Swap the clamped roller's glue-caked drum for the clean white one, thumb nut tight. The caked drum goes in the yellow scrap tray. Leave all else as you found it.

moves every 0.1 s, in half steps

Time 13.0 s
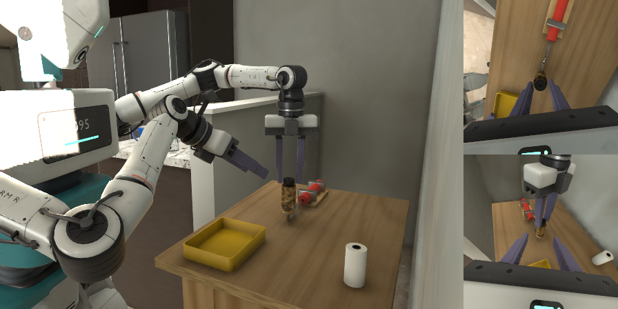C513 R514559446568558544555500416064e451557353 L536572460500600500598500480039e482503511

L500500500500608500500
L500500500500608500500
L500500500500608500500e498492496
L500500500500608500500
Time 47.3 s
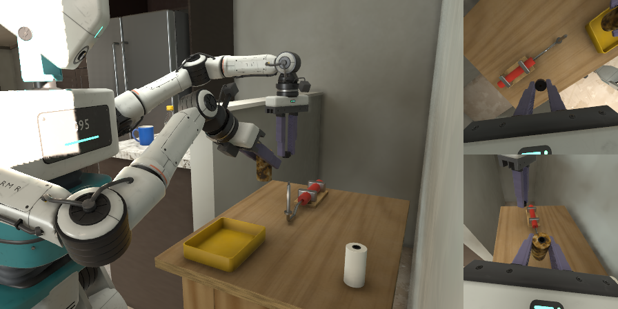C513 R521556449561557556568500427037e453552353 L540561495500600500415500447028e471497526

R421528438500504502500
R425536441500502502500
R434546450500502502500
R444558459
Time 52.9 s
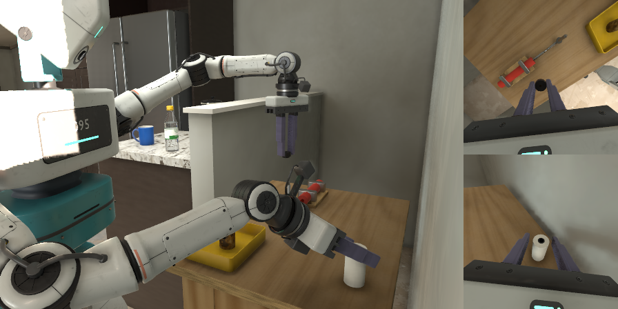C513 R562587395579553531537500407058e443564339 L540561495500600500415500447028e471497526

R512534505
R508528503
R506518503
R504508502500500500460
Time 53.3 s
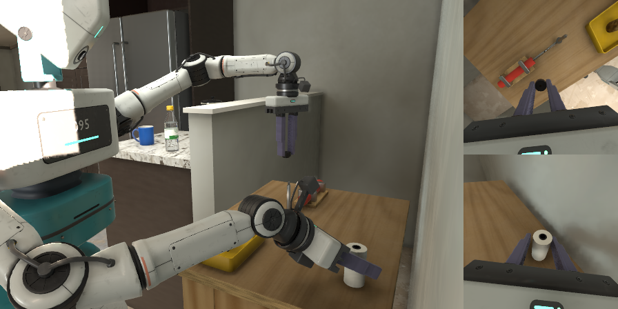C513 R563593396579553531537500407051e443566342 L540561495500600500415500447028e471497526

R502502500500500500460
R500500498500500500490
R500500498500500500490
R500500498498500500490
hold
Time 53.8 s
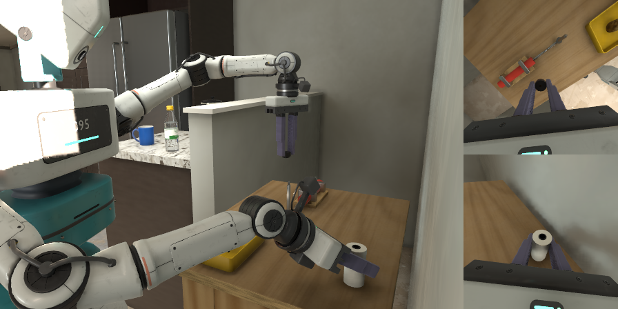C513 R564594396579553531537500407037e443566342 L540561495500600500415500447028e471497526

R500500500500500500500
hold
hold
R500476504
R497450510
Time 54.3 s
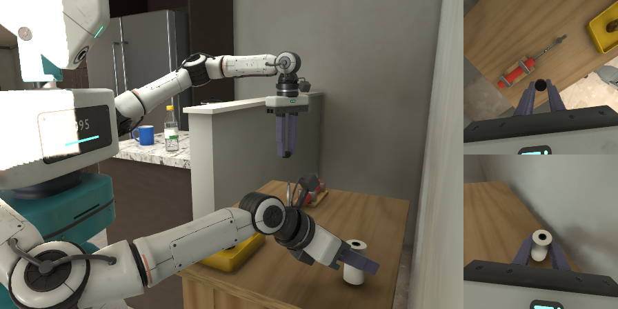C513 R564591396579553531537500407037e443565342 L540561495500600500415500447028e471497526

R497420514
R494404518
R492396521
R491398527
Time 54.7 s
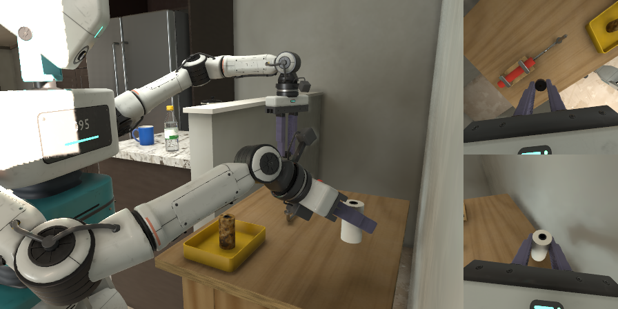C513 R562570400579553531537500407037e447557341 L540561495500600500415500447028e471497526

R488408545500496500500
R480424566500492500500
R472450586500486500500
R469472599500480500500
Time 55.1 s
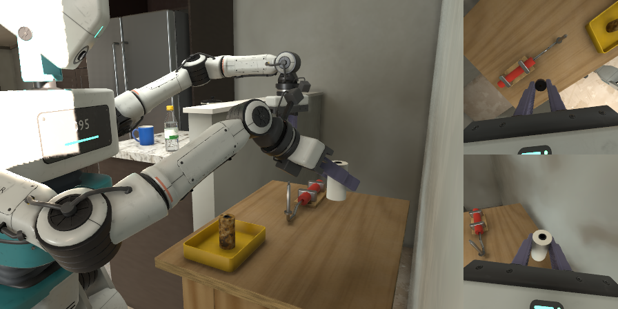C513 R558557413577553536542500409037e452549346 L540561495500600500415500447028e471497526

R468488605500480498500
R468496605500480500500
R466500605500480500500
R466500605500480500500
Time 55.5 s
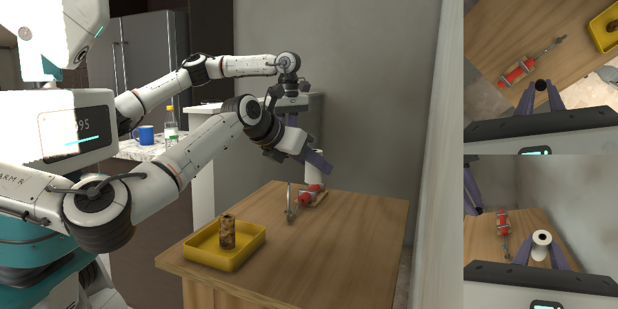C513 R550555439570553548557499418037e454548356 L540561495500600500415500447028e471497526

R466500605502482500500
R466498603502482500500
R469504594500482500500
R472510580500484500500
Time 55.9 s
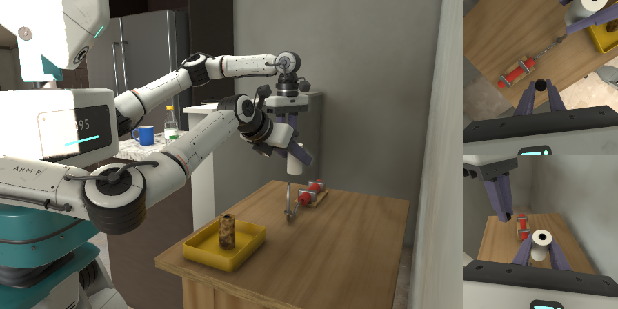C513 R543556461562553557568500426037e456547367 L540561495500600500415500447028e471497526

R483522549500490498500
R492532519
R498522504
hold
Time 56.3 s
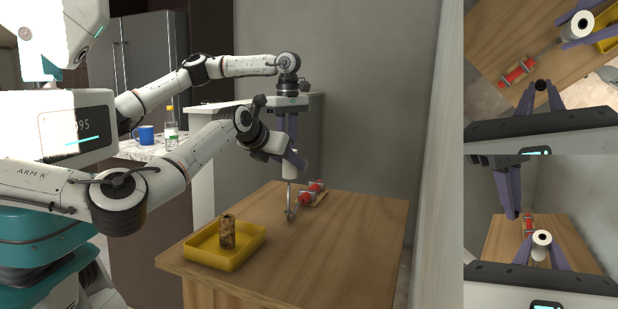C513 R542561465561552559570499428037e455549370 L540561495500600500415500447028e471497526

R500500500500500502500
hold
R500498500
R500500500
R500510500
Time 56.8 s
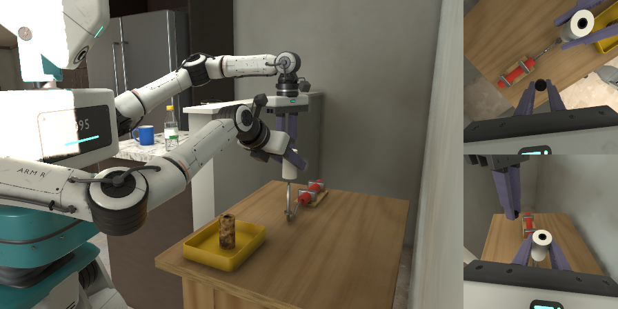C513 R542561465561553559570500428037e455549370 L540561495500600500415500447028e471497526

R498524500
R498530498
R500534500
R500546500
